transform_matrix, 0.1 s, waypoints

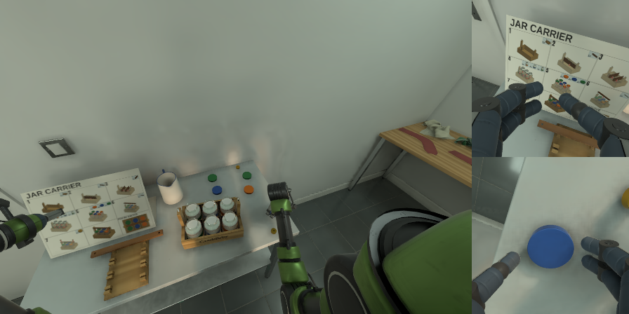R 506 -385 32, 7 4 -100, -50 87 0, 69, tips 0 -44 146, 12 43 146, -12 43 147. L 562 417 330, 74 20 -64, 26 -97 0, 18, tips 0 18 145, 12 -17 147, -12 -17 147. Base. Head -20 41. Camera 113 -28 808, 71 -26 -66, -34 -94 0
right matrix: -0.863 -0.500 0.070 0.506 -0.499 0.866 0.041 -0.385 -0.081 0.001 -0.997 0.032; gripper: 0.069; thumb: 0.000 -0.044 0.146; index: 0.012 0.043 0.146; middle: -0.012 0.043 0.147
left matrix: 0.621 0.258 0.740 0.562 0.168 -0.966 0.196 0.417 0.766 0.002 -0.643 0.330; gripper: 0.018; thumb: 0.000 0.018 0.145; index: 0.012 -0.017 0.147; middle: -0.012 -0.017 0.147
base: 0.000 0.000 0.000
head: -0.348 0.713

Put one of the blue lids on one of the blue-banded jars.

right matrix: -0.863 -0.500 0.076 0.506 -0.498 0.866 0.049 -0.385 -0.090 0.005 -0.996 0.018; gripper: 0.070
left matrix: 0.621 0.251 0.742 0.562 0.159 -0.968 0.193 0.417 0.767 -0.002 -0.641 0.331; gripper: 0.017
base: 0.000 -0.001 0.000
